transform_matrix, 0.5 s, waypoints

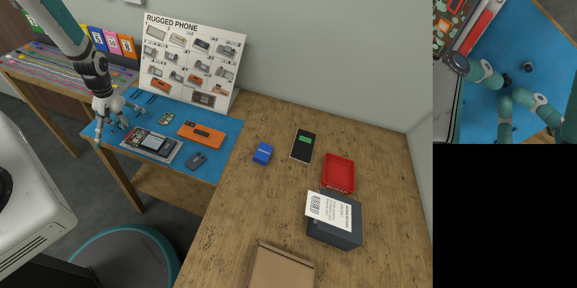R 391 264 16, 0 0 -100, -12 99 0, 16, tips 0 -16 132, 110 -36 132, 10 13 132, -9 13 133, -108 -35 134. Base. Camera 235 -355 604, 47 40 -79, 69 -72 4
matrix: -0.992 -0.125 -0.004 0.391 -0.125 0.992 0.000 0.264 0.004 0.001 -1.000 0.016; gripper: 0.016; thumb: 0.000 -0.016 0.132; index: 0.110 -0.036 0.132; middle: 0.010 0.013 0.132; ring: -0.009 0.013 0.133; little: -0.108 -0.035 0.134
base: 0.000 0.000 0.000

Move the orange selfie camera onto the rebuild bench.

matrix: -0.997 -0.083 -0.005 0.392 -0.083 0.997 -0.001 0.259 0.005 -0.001 -1.000 0.026; gripper: 0.011; thumb: 0.000 -0.012 0.129; index: 0.111 -0.036 0.131; middle: 0.007 0.009 0.130; ring: -0.007 0.009 0.130; little: -0.110 -0.036 0.131
